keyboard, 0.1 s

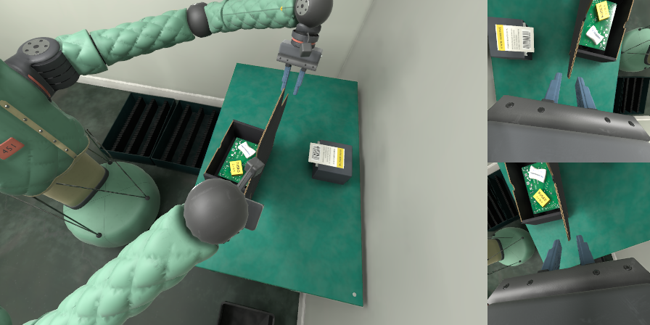R -4 504 158, 14 93 33, 93 -1 -37, 30. L 145 504 520, -13 93 -34, -92 1 38, 28. Base. Camera 733, 1 88 47, 100 -1 0

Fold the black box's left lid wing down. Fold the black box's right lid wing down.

R> d1 f8 w3 L> a1 f8 s2
